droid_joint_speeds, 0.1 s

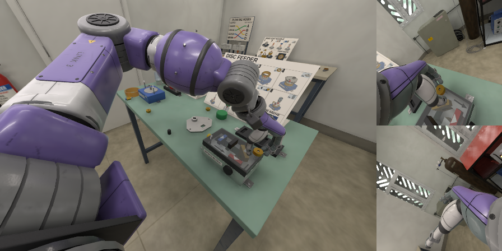R joints 51 118 30 134 -120 74 -5, 454 -298 495, 96 27 5, 28 -95 -11, 96, tips 15 -12 123, 21 106 124, 4 106 125, -13 107 122. L joints 157 55 -122 125 80 -46 41, 487 124 90, -1 1 -100, -83 56 1, 33, tips 15 -23 125, 24 -71 125, 6 -71 125, -10 -40 66. Torso joints 332. Base. Head 49 37. Camera 168 66 376, 52 60 -61, 76 -65 0

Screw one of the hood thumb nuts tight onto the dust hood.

[0.01, -0.01, -0.01, 0.01, -0.01, 0.00, 0.00, 0.00, 0.000, 0.000, 0.000, 0.000, 0.000, 0.000, 0.000, 0.000, 0.000, 0.000, 0.000, 0.000, -0.31, -0.35, 0.43, 0.26, -0.77, -1.32, 2.36, 0.66, 0.000, 0.000, 0.000, 0.000, 0.000, 0.000, 0.000, 0.000, 0.000, 0.000, 0.000, 0.000, 0.003, 0.000, 0.000, 0.00, 0.00, 0.00]
